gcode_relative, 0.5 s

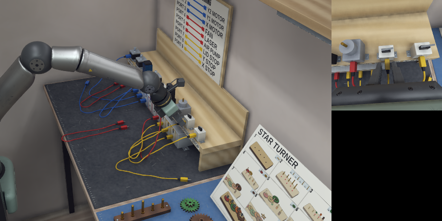R -54 -711 142, 4 -57 -82, -100 -8 0, 23. Camera -1267 -195 1025, 79 -30 -54, -33 -94 4

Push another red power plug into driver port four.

G91 G1 X6.6 Y14.9 Z15.1 A0.1 B-0.5 C0.5 S22.6
